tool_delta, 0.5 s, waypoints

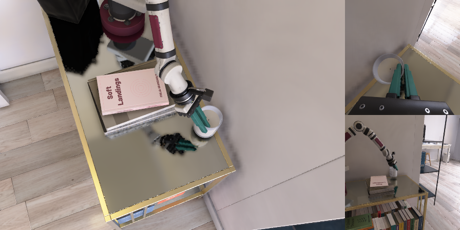R 188 862 334, 54 78 -33, -53 0 -85, 7. Camera 1600, 9 91 39, 99 -10 0

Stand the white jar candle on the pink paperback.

R514507402500501500493
